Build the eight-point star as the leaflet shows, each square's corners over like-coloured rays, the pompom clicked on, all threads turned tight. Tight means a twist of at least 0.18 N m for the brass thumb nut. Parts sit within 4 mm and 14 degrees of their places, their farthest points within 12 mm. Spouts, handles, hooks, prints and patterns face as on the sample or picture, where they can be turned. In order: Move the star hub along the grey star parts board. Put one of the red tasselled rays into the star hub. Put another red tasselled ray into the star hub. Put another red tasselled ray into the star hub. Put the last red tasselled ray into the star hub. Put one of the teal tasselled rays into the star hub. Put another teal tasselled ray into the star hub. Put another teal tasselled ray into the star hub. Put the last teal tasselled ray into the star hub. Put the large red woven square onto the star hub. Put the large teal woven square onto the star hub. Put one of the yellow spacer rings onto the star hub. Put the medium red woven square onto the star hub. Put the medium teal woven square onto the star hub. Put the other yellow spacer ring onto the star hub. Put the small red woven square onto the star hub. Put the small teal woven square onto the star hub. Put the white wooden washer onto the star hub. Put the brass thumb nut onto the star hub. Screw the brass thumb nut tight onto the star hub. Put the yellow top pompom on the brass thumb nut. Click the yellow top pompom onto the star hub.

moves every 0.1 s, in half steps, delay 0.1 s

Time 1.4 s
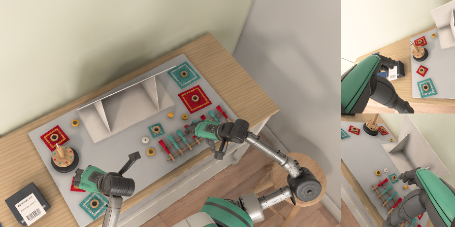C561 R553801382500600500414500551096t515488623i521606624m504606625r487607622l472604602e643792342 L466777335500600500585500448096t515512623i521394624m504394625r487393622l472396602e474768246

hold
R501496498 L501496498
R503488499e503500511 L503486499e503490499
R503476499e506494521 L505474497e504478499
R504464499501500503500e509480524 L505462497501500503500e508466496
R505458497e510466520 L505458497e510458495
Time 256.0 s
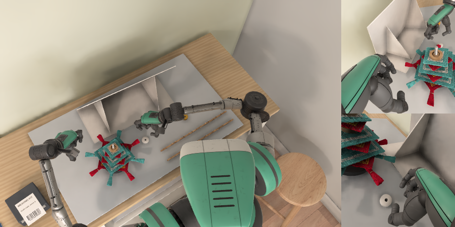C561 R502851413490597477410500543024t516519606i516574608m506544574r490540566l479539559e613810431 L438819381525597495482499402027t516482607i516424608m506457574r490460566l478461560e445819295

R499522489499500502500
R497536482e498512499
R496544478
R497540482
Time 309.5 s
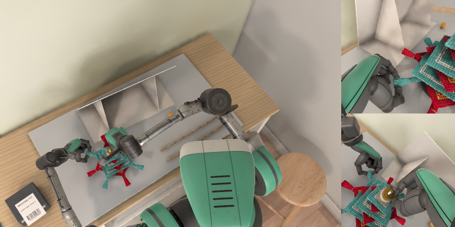C561 R472820382500600500442500581000t516537622i518553622m507545563r490543556l478542551e561761405 L443854389557582494490500400005t514469607i518443609m506455563r490457555l478458551e452834298

R495496496500492500500t500491502i500508502e496514507
R497498497500452500500t503496501i500504501
R496502499500408500500t503496500i500505500m500500502r500500501l500499501
R499502504500384500500t502496500i499507500m500499506r500498503
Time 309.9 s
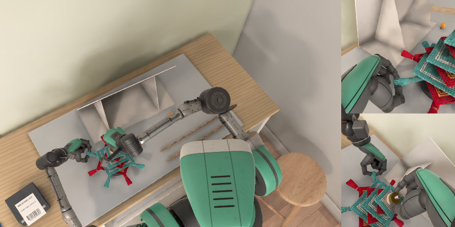C561 R471820381500600500427500568015t514525625i518565625m507545563r490542556l478542551e561764407 L443854389557582495490500400005t515469608i518443609m506455563r490457555l478458551e452834298

R501500504500380500500i498505500m500498507r500499506l501498505
R499500502500386500500t500499500m499499507l501499503e532562546
R497500501500392500500m499500505r500500503l501499506
R498502499500394500500r500500502
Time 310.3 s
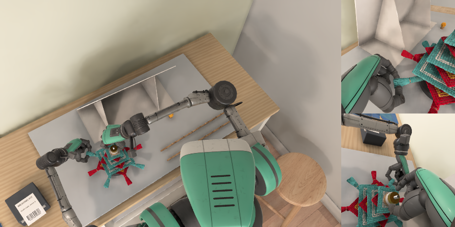C561 R471820382501600500400501493020t516522625i516571625m506543571r490540562l479540555e571775420 L443854390557582494490500400005t515469608i518443609m506455563r490457555l478458551e452834298

R500502500498392499500i499500500m500501502r500500502l500499504
R500502500498388499500t499505500i499496500r500500503
R500502500500382500500t500506500e430536455
R501500498500392500500i500495500e428500444
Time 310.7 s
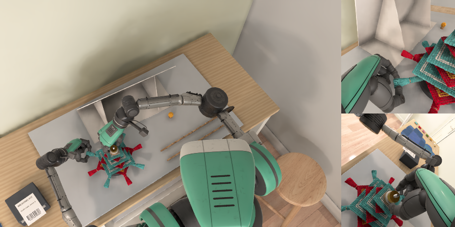C561 R470820382500600500425500434019t515523625i515570625m506544574r490540564l478539559e566789420 L443854390557582494490500400005t515469608i518443609m506455563r490457555l478458551e452834298

R501498496500432500500t500505500i500494500
Rt499500500i500494500
Ri501494500
Rt500509498i501493498
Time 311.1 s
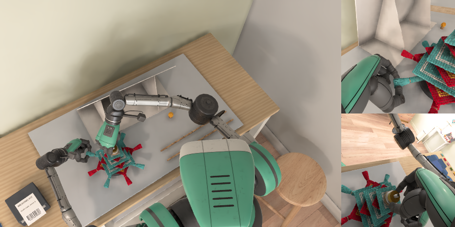C561 R470820382500600500467500406014t515525625i515565626m506544574r490540566l478539560e556789412 L443854390557582494490500400005t515469608i518443609m506455563r490457555l478458551e452834298

R499500502500516500500t502518495i503485495m500500497r500500498l501501498
R499500502502558501500t503525492i504478491r500500497e547486538
R501498504502598501500t503525492m500500497l501500497 L502500501
R504496501501612503500t504525492i503478491m500500497r500500497l501500497e577440543
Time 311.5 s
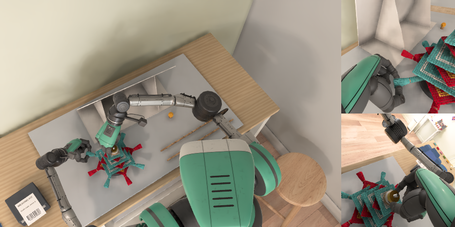C561 R470820382500600501452501412011t514527624i517563625m506544572r490540564l479540558e559788415 L443854390557582494490500400005t515469608i518443609m506455563r490457555l478458551e452834298

R501496503499610504500t507524492m500500497r500500497
R501496503501606504500t511523493m500500497r500500497l500500498e542406499 Lt502494495i504517489
R502494501501604504500t514523493m500500497r500500497l500500498
R502494501501592503500e505414464
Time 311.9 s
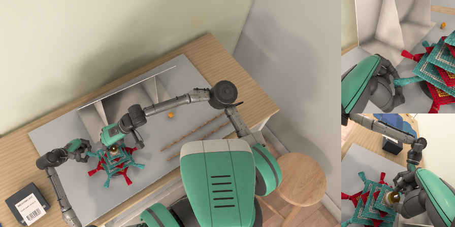C561 R471821382500600501403501478009t507529624i519562625m506544568r490540560l479539555e572775420 L443854390557582494490500400005t515469608i518443609m506455563r490457555l478458551e452834298

R502494501499570502500t516523492m500500497r500501497l500501498
R502494501499550502500
R502496494499540502500e488470473
R500496492500538500500i500481492m500501498r500501499l500501499
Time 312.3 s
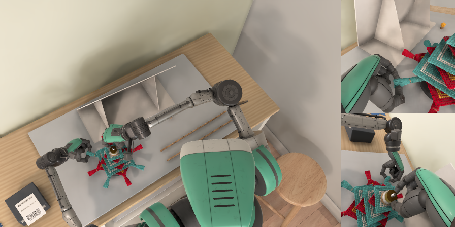C561 R471820383500600500403499523006t513531624i519561625m506544564r490541557l479540552e572762414 L444854390557582494490500401005t515469607i518443609m506455563r490457555l478458551e452834298

R499496489500538500500
R499500491500538500500t499511496i501490496r499501499l500501499
R500500494498558499500r499501499e468476454
R500500494498590499500t498493503i498510504m500499508r500499507l500498506e443498449
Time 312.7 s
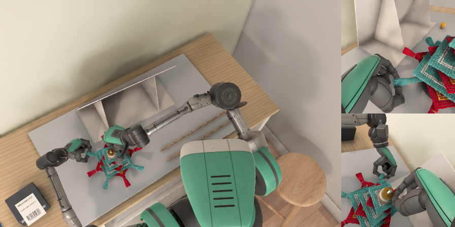C561 R471820382499600501413499549000t516541621i517551621m506545563r490542556l478542551e569757409 L444854390557582494490500401005t515469607i518443609m506455563r490457555l478458551e452834298

R499500491500586500500t500484503i498518504l501498506e438526464
R497502489500548500500t501481503i498519503e460532487
R497504495t503483502e483522501
Rt504489501m500500502r500500502l500500502
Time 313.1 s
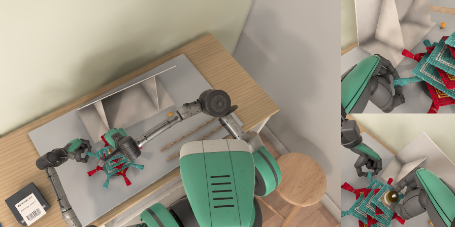C561 R471820382500600501443499582017t514524624i515568625m506544571r490541563l479540557e560759403 L443854390557582494490500400005t516469607i518443609m506455563r490457555l478458551e452834298

R501500498499470497500t501498500m500500502r500500502e512532535
R501502498499422497500t500503500m500500502r500500502e537554570
R501504504499390497500m500500502
R500500506500380500500r500500501
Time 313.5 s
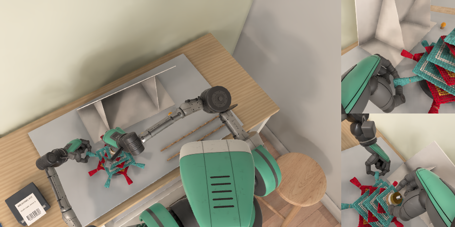C561 R471820381501600500419501559022t515521625i515571625m506544573r490540565l478540559e562766409 L443854389557582494490500400006t516469607i518443609m506455563r490457555l478458551e452834298

R500500500500382500500
R499500497500386500500 L501498498
R500502500498390499500
R499502502498390499500e480564502
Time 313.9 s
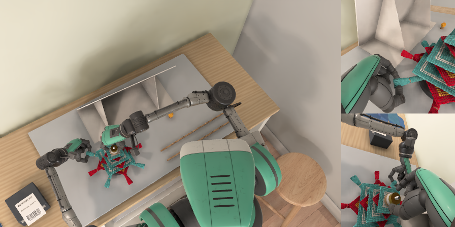C561 R471820381501600501402501482021t515522625i515571625m506544574r490540566l478540559e571778421 L443854390557582494490500400005t516469607i518443609m506455563r490457555l478458551e452834298

R500502500498390499500t500503500i500498500
R499500497499386497500t500506500i500495500
R501502496499384497500t500506500e423516444
R501498496498418499500t500500499i500495500
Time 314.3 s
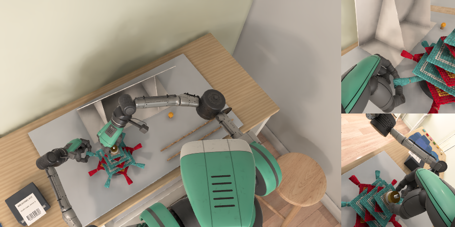C561 R470820382501600501443501418016t515525625i515568625m506544574r490540566l478540559e563790418 L443854390557582494490500400005t516469607i518443609m506455563r490457555l478458551e452834298

R501496498499464502500i500495500e476488478
R501496498500492500500i500495500
Ri500495500
Rt500502500
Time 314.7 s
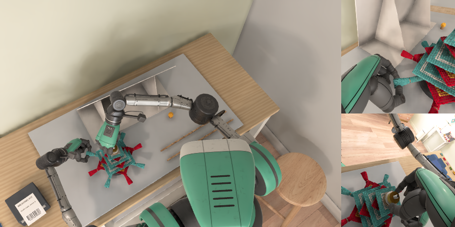C561 R470820381500600500466500406015t515523624i515563626m506544574r490540566l478540559e556789412 L443853390557582495490500400005t516469607i518443609m506455563r490457555l478458551e452834298

Rt501512498i502489497m500500499r500500498l501500499
Rt501520495i503482493m500500497r500500497l501500497
R501500503502522501500t502523493i504479491
R499500504504568501500m500500497r500500497l500500498
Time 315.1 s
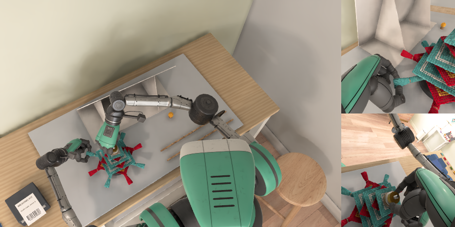C561 R470820381500600500465500406012t515525624i515561625m506544572r490540564l479540557e556789412 L443854390557582494490500400005t516469607i518443609m506455563r490457555l478458551e452834298

R501498504501604503500t503524493i504478491m500500497r500500497l500500498e575468555
R501498504501612504500m500500497l500500498e575436540
R501498504499604504500t510523493m500500497r500500497l501501498
R499496504499580504500e534430500
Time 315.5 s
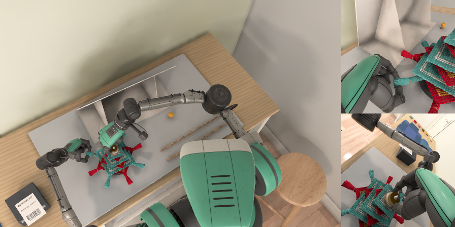C561 R470820382500600501415501448009t508528623i521561625m506544568r490540561l479540555e568783420 L444854390557582494490500400005t516469607i518443609m506455563r490457555l478458551e452834298

R503496499499554504500t514520494i499478490m500500497r500501497l500501498
R503496497501538503500
R502496494500534500500t515520494i496478490m500500497l500500498
R502498494500534500500t514520494i492477489m500501498r499501498l500501498
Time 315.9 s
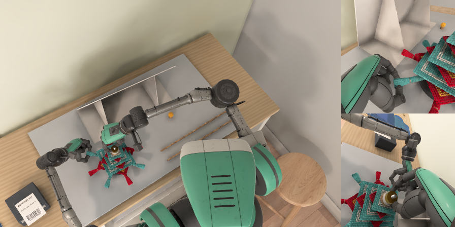C561 R470821383499600501401499483006t510530623i529558625m506544565r490541558l479541552e573772420 L444854390557582494490500400006t516469607i518443609m506455563r490457555l478458551e452833298

R502498492500534500500t507519495i490483493m500501498 L501500498
R502496492500536500500
R503498490500556500500t506517495i499481492r500502500e489452467
R502498492500586500500e475438446
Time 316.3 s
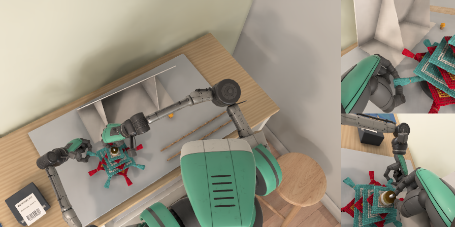C561 R470820383500600500400500509000t510538622i518555624m506545563r490542556l478542551e572767417 L444853390557582494490500401005t516469607i518443609m506455563r490457555l478458551e452833298

R503496490499608502500t507513495i500481492r500501500e456438425
R504498489499620502500e436478432
R506498487502598501500t504501500i497486493m500500501l500500501e438518457
R508498488500554500500t505489504i499498498m500499505r500500503l500500503e457532484
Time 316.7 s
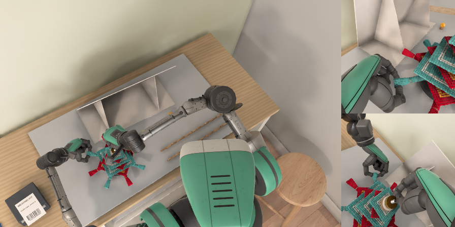C561 R471821383499600500433499574000t511550617i519550623m506545563r490543556l478542551e565758406 L444853389557582494490500401005t516469607i518443609m506455563r490457555l478458551e452834298

R507500490t504477507i498516502m500499509r500496506l501498506e484520499
Rt504472507i498520502m500501507r500498505l501497507
R506500489501472498500t505468508i498517502m500500506e514514523
R504504489501426496500t503464507i498508500m500499504r500500502e540528554
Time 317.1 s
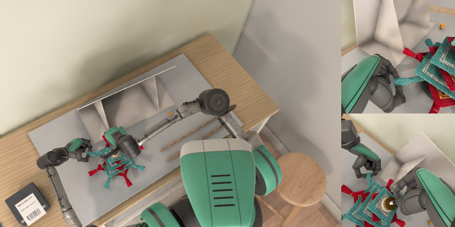C561 R471820383499600501443499582000t515546618i517567625m507545571r490540562l479539557e560762404 L444853390557582494490500401006t517470607i518443609m506455563r490457555l478458551e452834298

R502508492499390496500t501462506r500500502l500500502e557542572
R502510492499378496500t501458506r500500502e556554570
R506510489499380496500t500455505r500500502e545564558
R506510487501386498500t502457503r500500502e525568541
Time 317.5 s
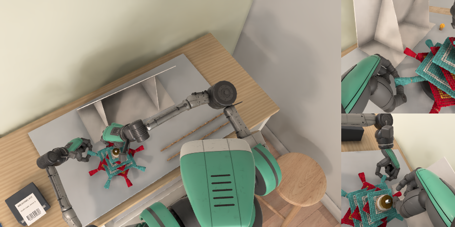C561 R471819384500600501403500524008t514534621i515571625m507543574r490541564l478539560e569769416 L444853390557582494490500401006t518470607i518443609m506455563r490457555l478458551e452834298

R501504496500392500500t502486500e505568525
R499500502498392499500t499514500 Lt498494495i504517490
R499500502498390499500t498511501
R498504499499386497500t499502500i500496500
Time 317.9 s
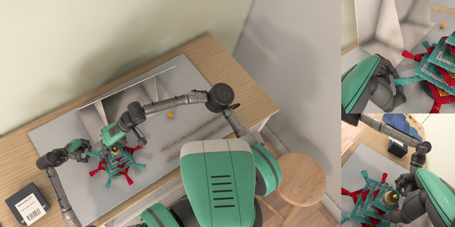C561 R471820382500600501413501450033t516509625i515571625m507543574r490541566l478539560e570783422 L444853389557582495490500400006t517470608i518443610m506455563r490457555l478458551e452834298

R498502499499382497500t500502499e423528446 L500500500
R499500497498410499500t500504499
R501498498499456502500t500506500i500496500
Rt500506500
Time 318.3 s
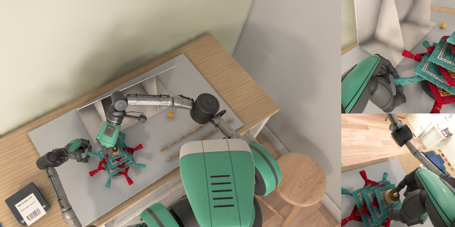C561 R471821382500600500461500408028t516513624i515568625m507543574r490541566l478539560e557790414 L444854390557582494490500400006t517470608i518443610m506455563r490457555l478458551e452834298

Rt500506500i500496500
Rt500505500i500501500
Rt500505500
R500500500500500500500t500505500
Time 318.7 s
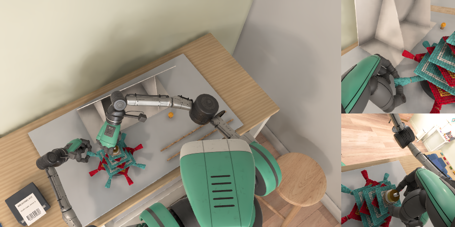C561 R471820382500600500466500406020t516520624i515567626m507543574r490541566l478539560e556790413 L444854390557582494490500400006t517470608i518443610m506455563r490457555l478458551e452834298

Rt499505500
Rt499504500
Rt500504500
Rt500504500
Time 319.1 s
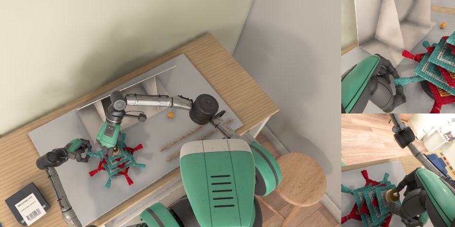C561 R471820382500600500466500406015t515525624i515568625m507543574r490541566l478539560e556790413 L444854390557582494490500400006t517470608i518443610m506455563r490457555l478458551e452834298

Rt500504500
R502498501500510500500t500504500
R501498503502554501500t500505499i500494499m500500499l500500499e543488537
R503500503502596501500t501513496i502486496m500500497r500500498l501500497
R506498502499612502500t502520493i503478493r500500497e579450548 Lt498494495i504518489
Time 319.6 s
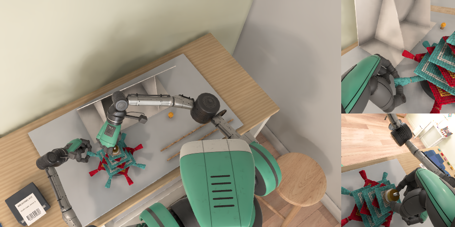C561 R471820382500600501453501412011t515529624i515567625m507543574r490541566l478539560e560789415 L444854390557582494490500400006t517470608i518443610m506455563r490457555l478458551e452834298

R507496498499608504500t503519493i503480493m500500497l501501497e564424524
R506494494499604502500t506518494i503480493m500500497r500500497l501500497
R506494494499604502500t509518494m500500497r500500497l500500498e524410482
R507496492499606502500m500500497l500500498e503408463
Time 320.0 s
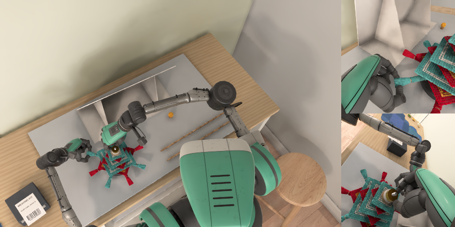C561 R471821383501600501405501468000t512537622i516558623m507543570r490540562l479540556e572777421 L444854390557582494490500400006t517470608i518443610m506455563r490457555l478458551e452834298

R506496489499610502500t504513495i502485494m500500497r500500497l500500498
R504496487501614503500t502509497m500500497l500501498
R502496488501618503500t502508498i502489496m500500497r500501497l500501498
R499498489501612503500t503507498i502489496e431490434
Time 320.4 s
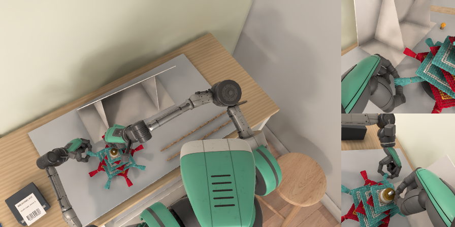C561 R473821382501600499410501543000t514545619i517553622m507543566r490540559l479540553e570761412 L444853390557582494490500400006t516470607i518443610m506455563r490457555l478458551e452834298

R497498491502572501500t503499501i501496499m500500501r500500501l501499501e444518464
R494500492t503485504i499509502m500500505r500498503l500499504e468524488
R495500494t503477505i498516502r500499506l500499507e487512496
R498502493501490498500t503476504i498516502m500498505e498514508
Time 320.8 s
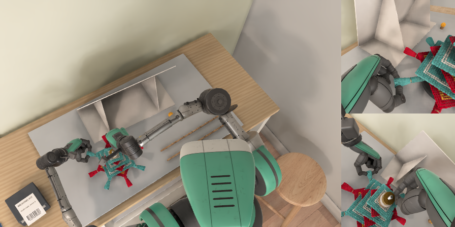C561 R472820382500600500443500582000t512544620i517556623m507543567r490540559l479539554e560761405 L444854390557582494490500400006t516469607i518443610m506455563r490457555l478458551e452834298

R498504493501446498500t504475504m499499504
R497504497501404498500t505481502m499500502r500500502
R501500504501382498500t502494500m500501502r500500502 Lt497494494
R503500505501380498500t500503500
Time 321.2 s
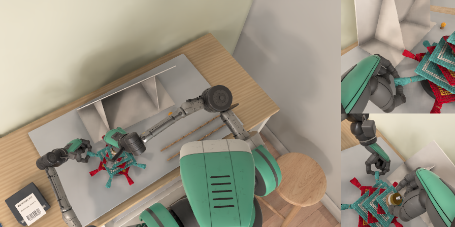C561 R472820381501600500419501559024t516517625i515571625m506542572r490540564l478539559e565766411 L444854389557582494490500400006t517470608i518443610m506455563r490457555l478458551e452834298

R501500504500386500500t499507500m500501502e534562546
R497502501498392499500
R497502501498394499500t499503500
R497502501498392499500r500500501
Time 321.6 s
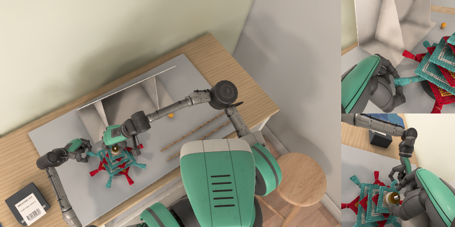C561 R472820381501600501401501483021t516521625i515572625m506543574r490540565l479539559e572778421 L444854390557582495491500400006t516470607i518443610m506455563r490457555l478458551e452834298

R499502502498388499500t500504500i500495500
R498502499498382499500t500505500
R499500497498394499500t500506500i500494500e429510444
R499498496500438500500t500505500i500494500
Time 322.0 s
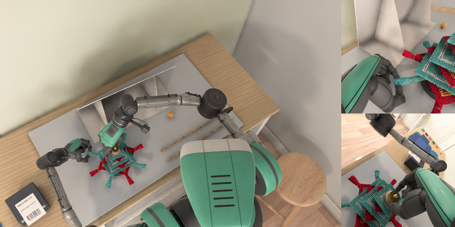C561 R472820382501600500433501426017t515524625i515570626m506543574r490540566l479539559e562791418 L444854390557582494491500400006t516470607i518443610m506455563r490457555l478458551e452834298

R501498498502478501500t499500500i500494500
Ri500494500
R502500501500500500500t500509498i501493498r500500499
R499500502500518500500t502519495i503486495m500500497r500500497l500500498
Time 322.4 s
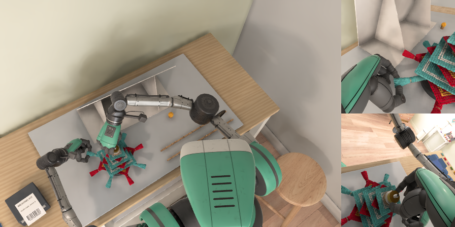C561 R471820382500600500466500406014t515525625i515564626m506543574r490540566l479539559e557790413 L444854390557582495491500400006t516469607i518443610m506455563r490457555l478458551e452834298

R501500504502564501500t503526491i504478491l501500497
R503498505501602503500t503526491m500500497r500500497e577470556
R503496503501612503500t504525492m500500497r500500497l501501497e579440544 L503498499
R506494500499608502500t505521493i504478491m500500497r500500497
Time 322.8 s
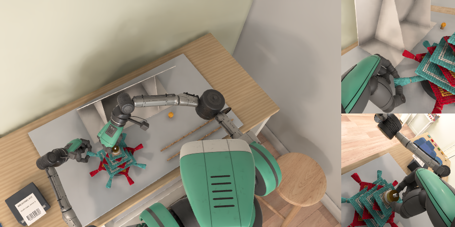C561 R471821382500600501434501425007t513530624i516562625m506544571r490540563l479539557e565788419 L444854390557582495491500400006t516469607i518443610m506455563r490457555l478458551e452834298

R506494495501604503500t507519494m500500497r500500497l500500498e539410497
R506494495501604504500t510520494m500500497r500500497l500500498
R506494494499606502500i502483493m500500497l500500498
R505496491499610502500t503513495m500500497r499501498l500501498e479422447
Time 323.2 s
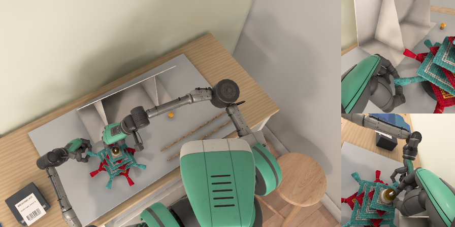C561 R472820383500600500401500490000t513540621i518554623m506544568r491540559l479540554e574771420 L444853390557582495490500400006t516469607i518443610m506455563r490457555l478458551e452834298

R503496490501614503500t502511496i501488495m500500497e456428427
R503498490502620501500i501489495r500501499l500501499
R504496489502606501500t504507498i501489496e436486436
R500498487502564501500t504497501i500499500m500500502r500500502l500500502e450514465
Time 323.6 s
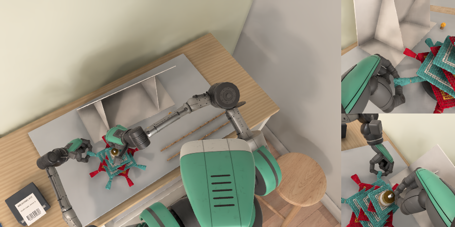C561 R473820383500600499423501564000t512545620i518551622m506544564r490540558l479541552e567758408 L444854390557582494490500400005t516469607i518443610m506455563r490457555l478458551e452834298

Rt504483504i498513502m500500505r500499504l501498506e476518490
R500500494t504477504i497519502m500500510r500500508l500499504
R500502494501480498500t504475505r500500506e505514516
R499504491501436498500t504474504l500500502
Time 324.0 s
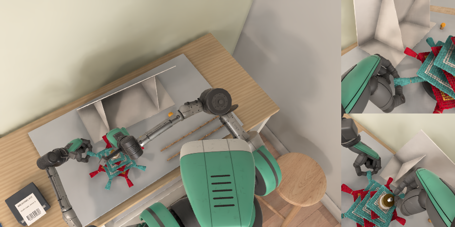C561 R473820382499600500444500583000t513541621i516563625m507543569r490540562l479540556e561760404 L444853390557582494490500400005t516469607i518443610m506455563r490457555l478458551e452834298

R500506494501396496500t503474503r500500502
R503508497501380496500t503472503
R501508496501380498500t504475502l500500501
R499500502500386500500t499501500l500500501e532566546
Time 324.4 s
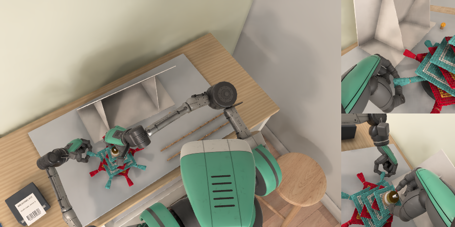C561 R473820381501600500407501537026t516516624i515571625m506544574r490540566l479540558e569768416 L444854389557582494490500400005t515469607i518443610m506455563r490457555l478458551e452834297

R499500504500392500500t498511500
R499500504500394500500t498512500 Lt499495496i504518488
R497502501498392499500t499507500 L500500500
R498502499498386499500t500504500i500496500
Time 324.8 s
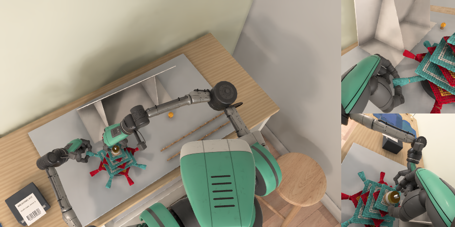C561 R473820381501600501404501471025t516518625i515571625m506544574r490540566l478539559e572782422 L444854389557582495491500400005t514469606i518443610m506455563r490457555l478458551e452834297

R498502499498380499500t500505500
R499500497498402499500t500505500i500495500e430516449
R501500498500448500500t500505500i500495500
R502498501502484501500t500505500i500495500
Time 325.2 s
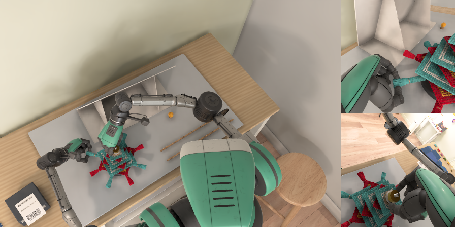C561 R472820382500600499459499409016t515525625i515567625m506544574r490540566l478540559e559791415 L444854390557582494490500400005t513469607i518443610m506455563r490457555l478458551e452834298

R502498501t499500500i500495500
Rt500507498i501492498m500500499r500500499
R500500500500528500500t501516495i503483494m500500497r500500497l501500498
R501500503502574501500t502523492i504478491 Lt501495496
